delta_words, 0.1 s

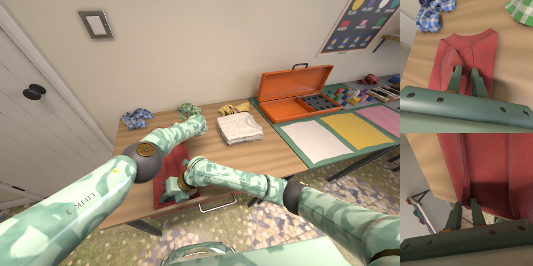R -130 539 150, -65 73 -20, 70 68 20, 20. L -136 532 470, -60 70 38, 80 56 23, 20. Base. Head -8 48. Camera 1348, 0 74 67, 100 0 0

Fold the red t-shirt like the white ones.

R right 5 up 4 away 2 tipaway 0 open 3 L right 4 up 7 near 1 tipright 1 open 3 B500500500
